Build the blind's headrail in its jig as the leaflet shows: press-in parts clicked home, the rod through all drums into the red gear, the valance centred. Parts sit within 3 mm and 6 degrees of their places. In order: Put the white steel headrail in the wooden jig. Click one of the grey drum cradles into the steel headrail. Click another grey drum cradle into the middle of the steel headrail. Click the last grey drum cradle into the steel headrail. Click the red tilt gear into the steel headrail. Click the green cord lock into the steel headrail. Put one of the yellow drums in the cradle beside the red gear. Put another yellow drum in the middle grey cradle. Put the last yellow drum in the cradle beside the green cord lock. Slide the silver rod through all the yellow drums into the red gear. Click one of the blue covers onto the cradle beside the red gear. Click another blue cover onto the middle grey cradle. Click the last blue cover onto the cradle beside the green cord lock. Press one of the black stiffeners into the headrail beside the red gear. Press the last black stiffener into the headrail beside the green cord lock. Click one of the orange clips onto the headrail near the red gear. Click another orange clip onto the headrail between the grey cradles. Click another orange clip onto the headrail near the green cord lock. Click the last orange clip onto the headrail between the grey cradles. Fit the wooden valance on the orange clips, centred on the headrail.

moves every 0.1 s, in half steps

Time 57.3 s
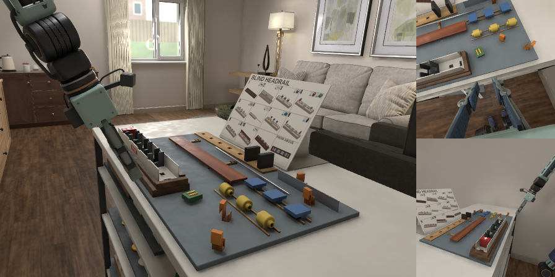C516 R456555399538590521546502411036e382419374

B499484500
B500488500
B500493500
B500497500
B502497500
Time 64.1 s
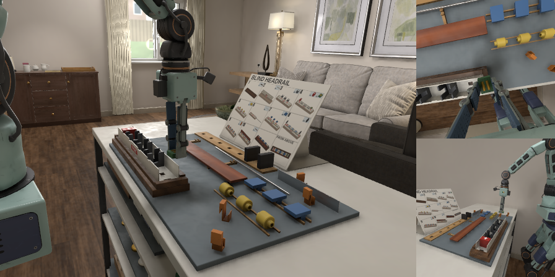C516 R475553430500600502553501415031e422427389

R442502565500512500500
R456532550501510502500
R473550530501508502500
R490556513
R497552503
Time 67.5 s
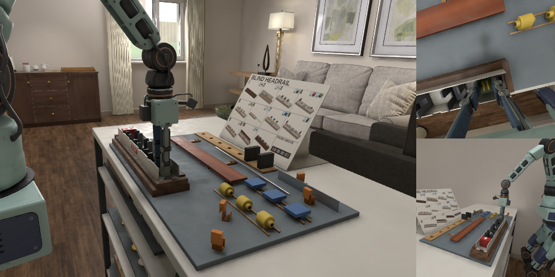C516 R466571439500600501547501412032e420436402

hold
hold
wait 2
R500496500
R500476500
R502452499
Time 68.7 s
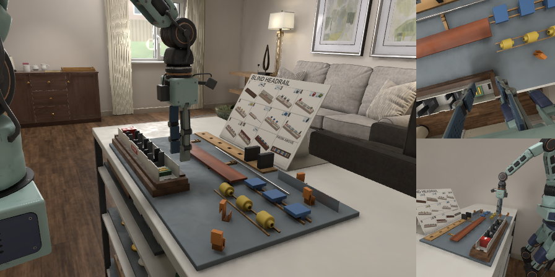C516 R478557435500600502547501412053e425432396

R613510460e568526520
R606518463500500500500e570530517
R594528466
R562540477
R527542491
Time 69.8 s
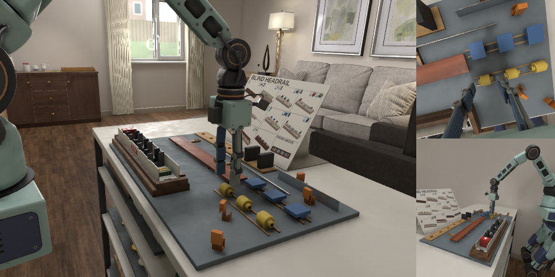C516 R508568425500600502547502412056e445442402

hold
hold
hold
R499500503
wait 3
R501520497
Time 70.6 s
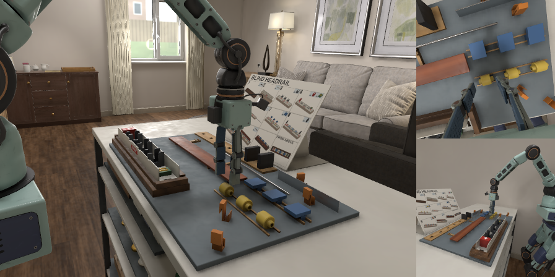C516 R508568426500600502547502412056e444442402

R501538497
R501544497498500501500
R501536497
R499520498
R500506500500500500460
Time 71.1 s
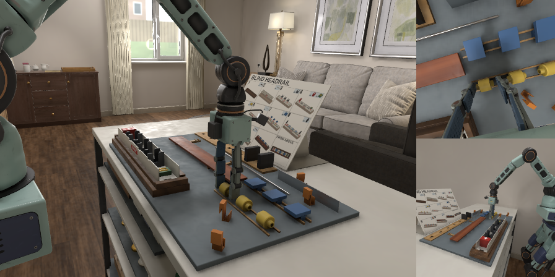C516 R508577425499600501547501412056e448447405

R500498500500500500460
R500498500499500498460
R500500500501500497460
R501500502502500499490
R501500502501500502490
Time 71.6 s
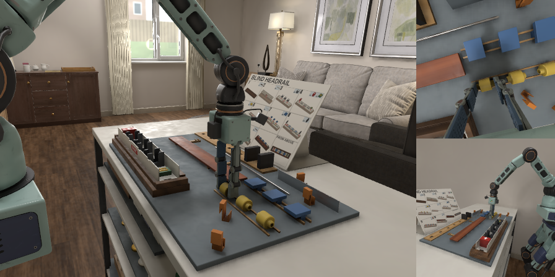C516 R508577425500600501547501412044e448446405

R500500500500500500490
R500502500500500500500
hold
hold
R498496501
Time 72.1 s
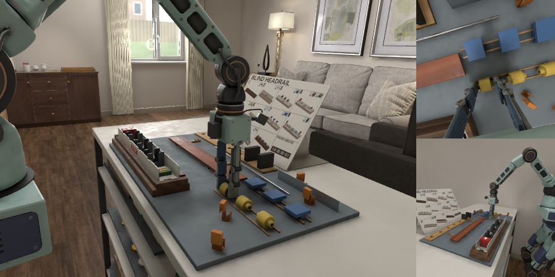C516 R508577425500600501547501412044e448447405

R497476503
R494452507
R476442525e457476496
R453448549
R433464573
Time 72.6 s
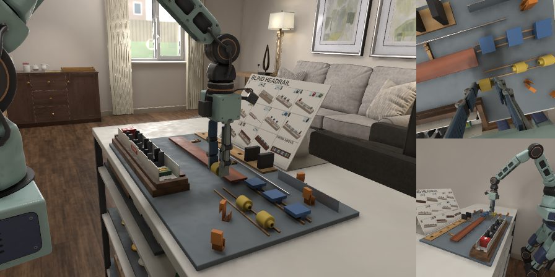C516 R501564433500600501547501412044e439441404

R422478584
R417486588
R415488589
R415488589e447510519
R417486588e447514519
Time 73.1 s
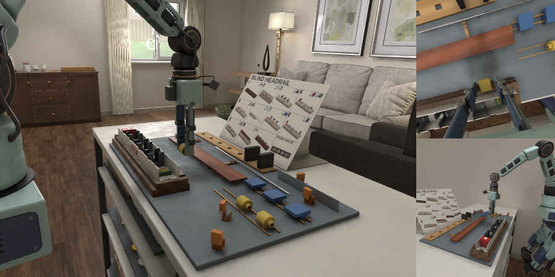C516 R477560457500600500547500412044e424442408

R415486589e452516520
R417486588e458518519
R413486589e459522521
R413488589e462528522
R415488589e466532523
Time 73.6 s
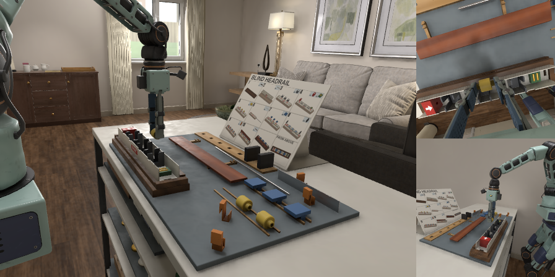C516 R454556481500600500547500412044e411448414

R417488588503500501500e471536525
R417486588e474540526
R421490582
R442508560
R469524534
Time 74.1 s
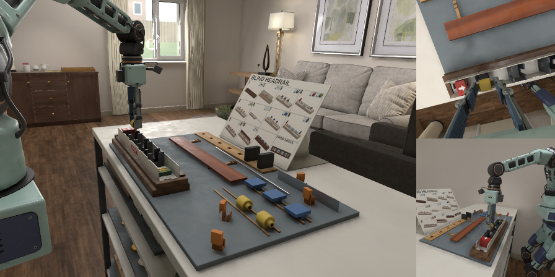C516 R434555501500600500547500412044e405460422

R486518514
hold
hold
R502500499
hold
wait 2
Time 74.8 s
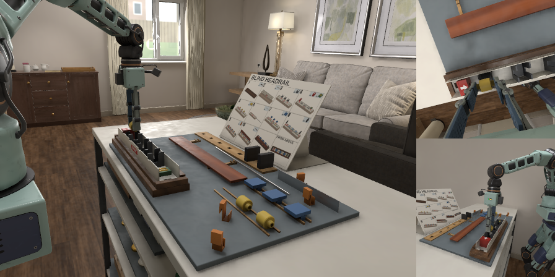C516 R433557502499600501547501412044e405461423

R499502498498500501500
R500506496496500502500
R500522496
R499538498498498501500
R500542500
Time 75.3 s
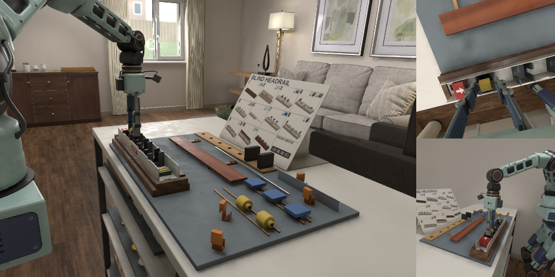C516 R433563501498600498547499412044e406464424

R500536500
R500526500
R500518500
R500510500
hold
hold
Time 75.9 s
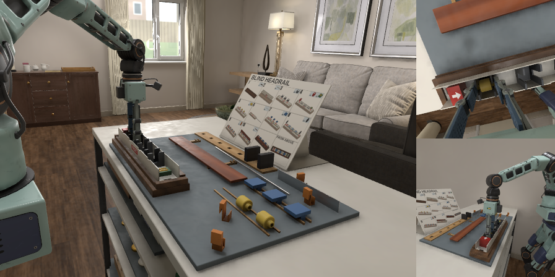C516 R433568501499600499548499412044e406467425

hold
hold
R500504500500500500510
R500504500500500500506
hold
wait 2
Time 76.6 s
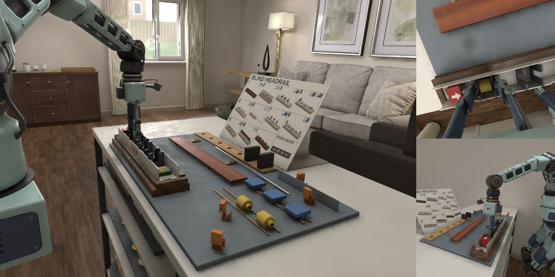C516 R433568501499600499548499412050e406467425

R500498500
R500486500
R500464500
R501444497
R503434497
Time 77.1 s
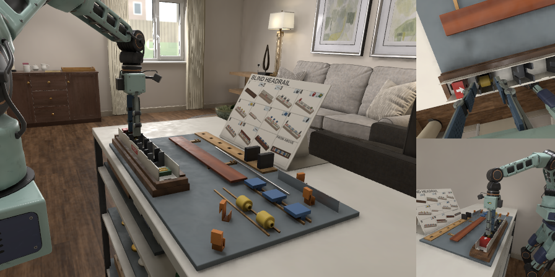C516 R433559501499600499548500412050e406463424

R521448476500500500506e498464479
R551474445e501454471
R573496420
R582506410
R580512409499502498500
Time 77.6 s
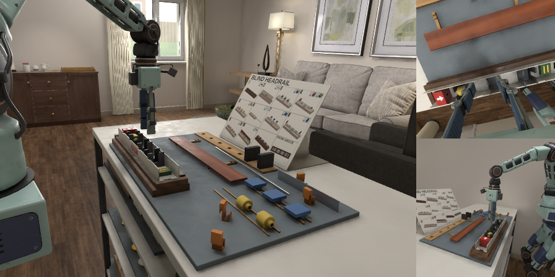C516 R450555483498600500547500412056e409450416

R580512409
R581512408
R583512408e534474477
R580512409e535480479
R581514408e541482479
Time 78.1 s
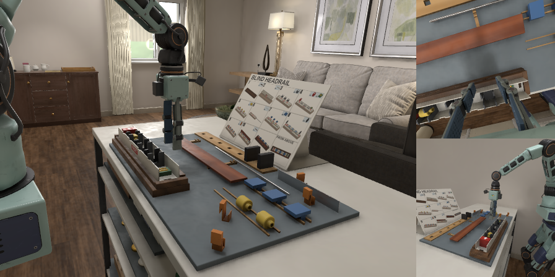C516 R472559458499600500547500412056e419442408

R580512411500500500500e544484480
R580512409e546488481
R580512409e549490482
R580514409499500498500e552494483
R580514409e553498483
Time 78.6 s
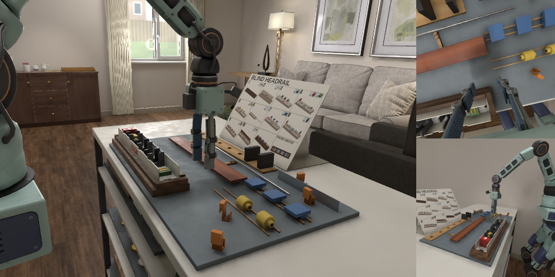C516 R495563433499600501547501412056e432438403

R581512408e557502481
R579512412e557506481
R577512413e559508480
R567514425e552510483
R546516449e539512490
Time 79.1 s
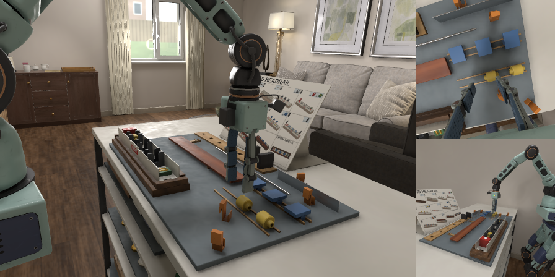C516 R515566411499600501547501412056e449440397

R525514470e523510497
R510506487e509504501
Re501500502
hold
hold
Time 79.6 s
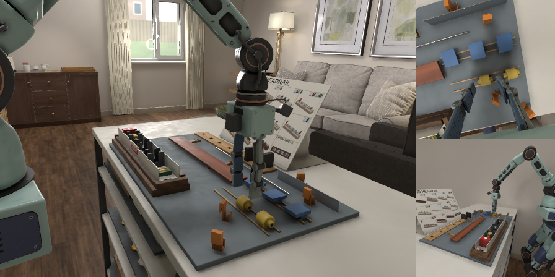C516 R518568408500600501547501412056e452441397

hold
R498520501502500499500
R498540501
R500544500
R501534502
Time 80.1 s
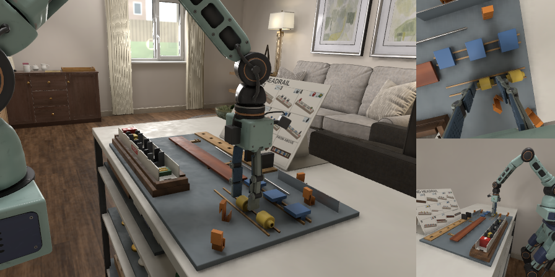C516 R517575408500600501547501412056e455444398

R500520500
R500506500500500500460
R500500500500500500460
R500500500500500500460
R500500500500500500460
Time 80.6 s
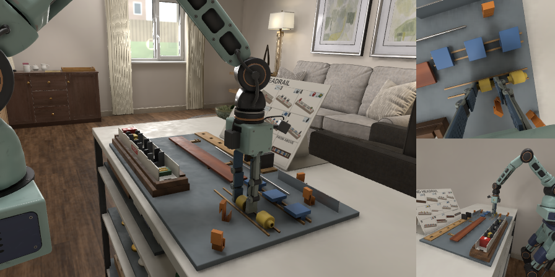C516 R517577408500600501547501412044e456445399

R500500500500500500490
R500500500500500500490
R500500500500500500490
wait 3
R500496500
R498476501
R494454507
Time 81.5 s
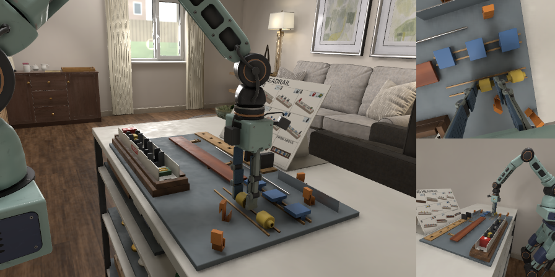C516 R517573409500600501547501412044e455444398

R477444522
R459446543e444472501
R439462562e435480511
R424478574e437488515
R417486582e437490515
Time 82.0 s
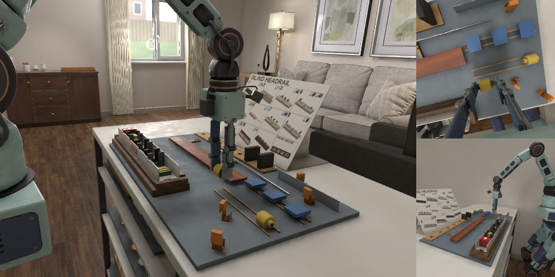C516 R502562423500600501547501412044e440437399

R417488583e443494515
R419486583e445496514
R420486580e446500511
R418486581e449502512
R418486581
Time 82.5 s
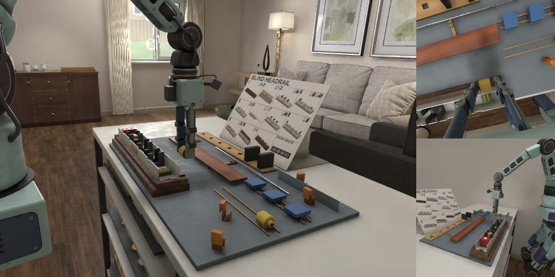C516 R479558446500600501547500412044e424436402

R419486583
R417488582
R418486581
R417486582
R418486581e459524521
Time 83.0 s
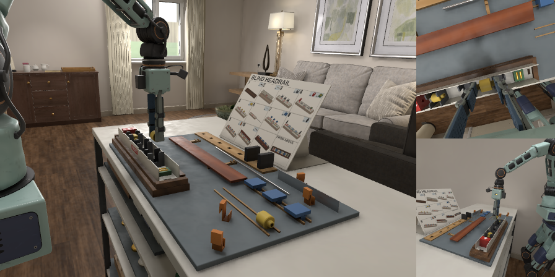C516 R455555468500600500547500412044e412440407

R426492573e462528522
R448508552
R471522529
R490518513
R497506503501500502500
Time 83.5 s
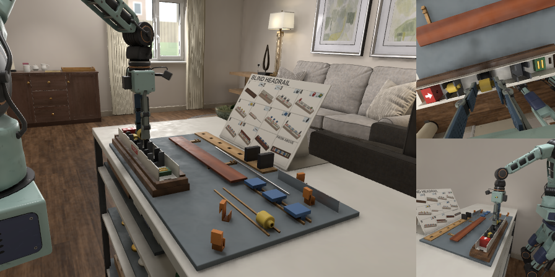C516 R445557478500600500547500412044e406446412

hold
hold
hold
R502520499498500501500
R504538498
R503544501498500501500
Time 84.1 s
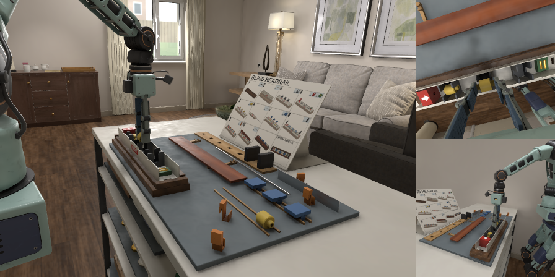C516 R446561478499600499547500412044e407448413

R500540500
R503530501
R502520499
R500508500
hold
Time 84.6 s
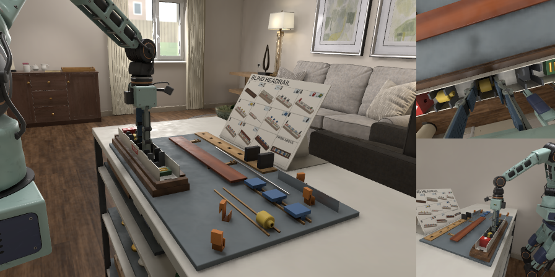C516 R446568478499600499547500412044e408451416

hold
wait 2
R500502500500500500510
R500502500500500500506
hold
hold
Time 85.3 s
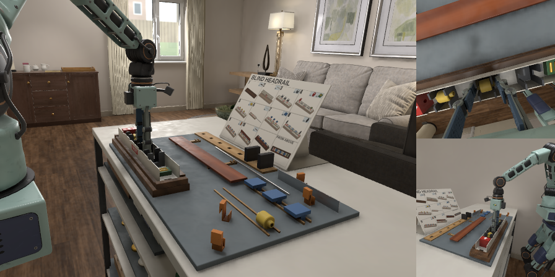C516 R446568478498600499547500412050e408451416

hold
hold
R500488500
R500466500
R503448497
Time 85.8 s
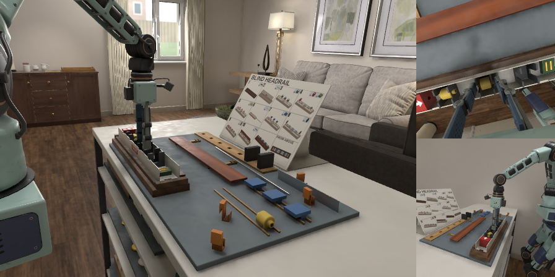C516 R446563478498600499547500412050e408449415

R508442493
R527456472500500500506
R554480441e515470474
R574500418
R579506414
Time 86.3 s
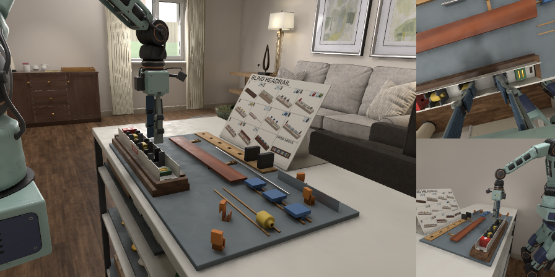C516 R459556464499600500547501412056e411441408

R581504413
R580502411
R580504411499500498500
R580504411e538486482
R581504413e539490484
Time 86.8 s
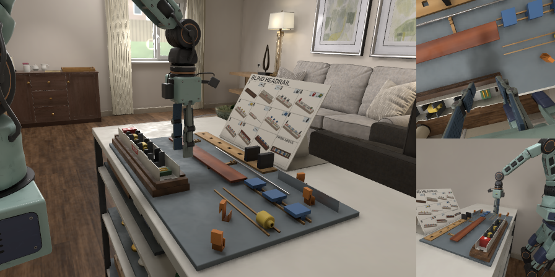C516 R481557440499600500547501412056e423435401

R581504413e544494482
R579504414e548496480
R579502412e549496482
R580504411e552500483
R579504414e553504483
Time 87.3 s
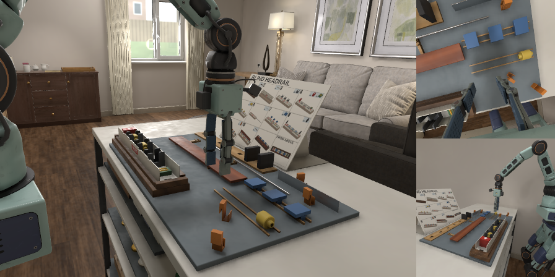C516 R504559416499600501547501412056e438434395

R579504414501500497500e555506482
R579504414e555510482
R576510415e558516483
R570520422e561522486
R552530442
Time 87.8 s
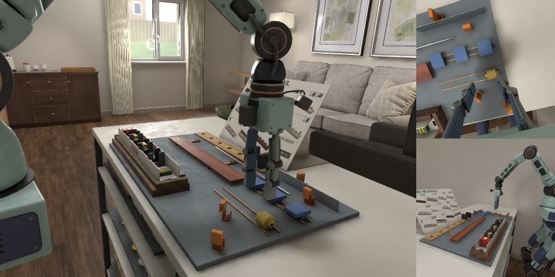C516 R523561395500600502547502412056e454438390

R528540469
R509536490
R502518499
R499502498500500500500
hold
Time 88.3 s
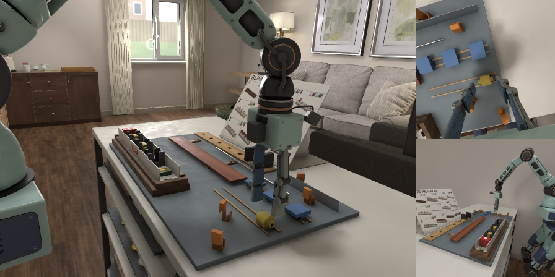C516 R527568391500600502547502412056e460441390

hold
hold
R500520500
R500540500
R500542500499500498500
R500534500499500498500
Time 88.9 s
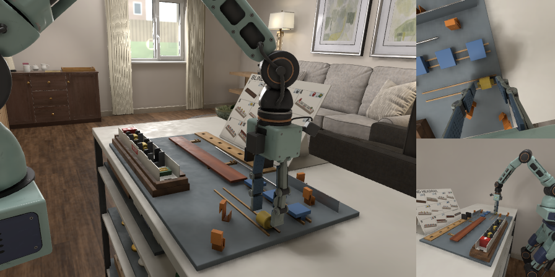C516 R527573391500600501547501412056e463444392

R498520501
R500506500500500500460
R500500500500500500460
R500500500500500500460
R500500500500500500460
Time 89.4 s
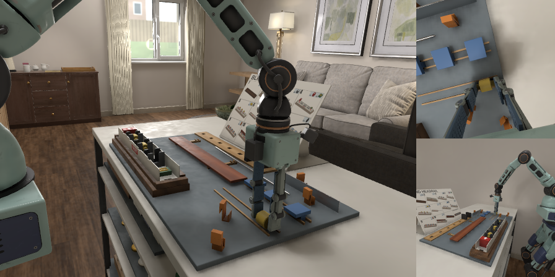C516 R527577391500600501547501412044e464445392

R500500500500500500490
R500500500500500500490
R500500500500500500490
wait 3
R500496500
R498476501
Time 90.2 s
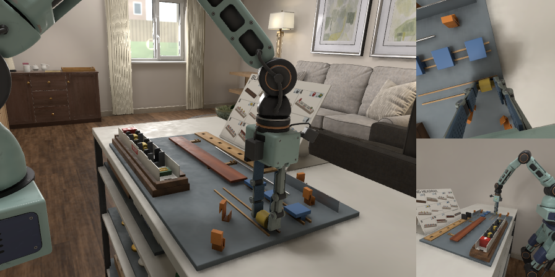C516 R526576391500600501547501412044e464445392

R494452507
R474442526
R452448546e437466510
R431464565e430472518
R418480579e430478518
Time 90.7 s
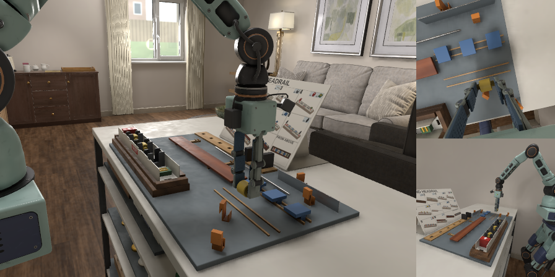C516 R514563403501600501547501412044e450437393

R413488583e431482517
R413488583e434486514
R413488583
R411488584
R413488583
